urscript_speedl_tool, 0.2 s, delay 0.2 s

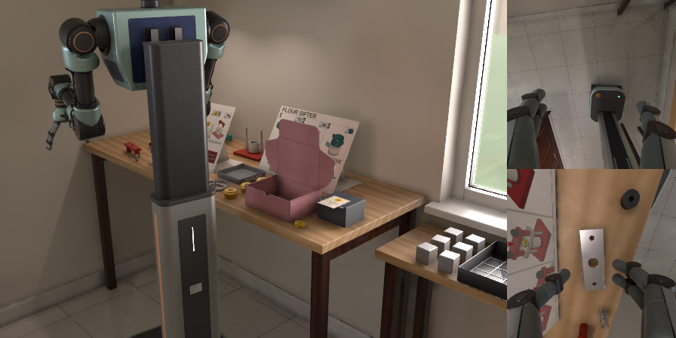R -412 727 2377, -1 100 0, -56 -1 -83, 60, tips 0 -40 145, 12 38 146, -12 38 146. L -741 607 2121, 0 100 0, 84 0 55, 126, tips 0 75 145, 12 -74 147, -12 -74 147. Base. Camera 796, 0 32 95, 100 1 0

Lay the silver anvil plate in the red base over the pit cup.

speedl(in_tool([0.000, 0.000, 0.000, 0.00, 0.00, 0.00]), a=5) # right
rq_move(133) # right
set_thumb([0.000, 0.000, 0.000]) # right
set_index([0.000, 0.000, 0.000]) # right
set_middle([0.000, 0.000, 0.000]) # right
speedl(in_tool([0.000, 0.000, 0.000, 0.00, 0.00, 0.00]), a=5) # left
rq_move(0) # left
set_thumb([0.000, 0.000, 0.000]) # left
set_index([0.000, 0.000, 0.000]) # left
set_middle([0.000, 0.000, 0.000]) # left
set_base([0.000, 0.000, 0.00])
